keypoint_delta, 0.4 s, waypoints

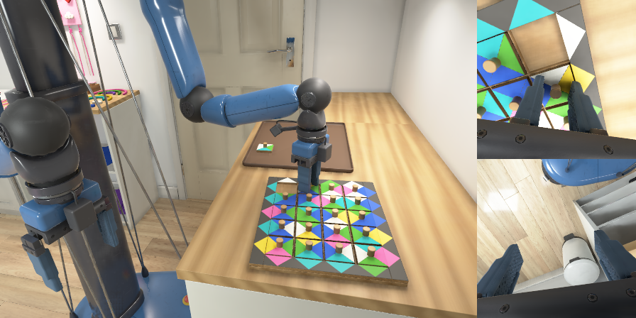R -266 346 373, 0 100 0, 49 0 87, 94. L 155 401 661, 0 100 1, 65 -1 76, 33. Base. Camera 430, -2 44 90, 100 5 0

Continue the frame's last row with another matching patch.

R500500500 L500484500500500500500500500 B500500500
